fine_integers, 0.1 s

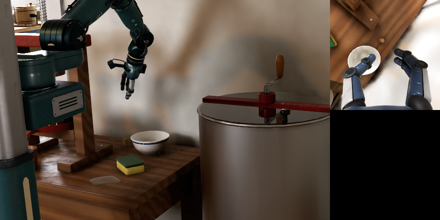R 619 98 226, 14 44 -89, 67 62 41, 34, tips 0 -25 122, 10 24 123, -10 24 123. Camera -934 -996 626, 83 50 -24, 51 -86 -5
61890,9786,22581,-11458,-27932,-7311,3395,0,-2475,12210,967,2361,12300,-967,2360,12300

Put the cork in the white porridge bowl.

62989,11602,21427,-14441,-25965,-8439,3423,0,-2489,12215,967,2386,12306,-967,2386,12306
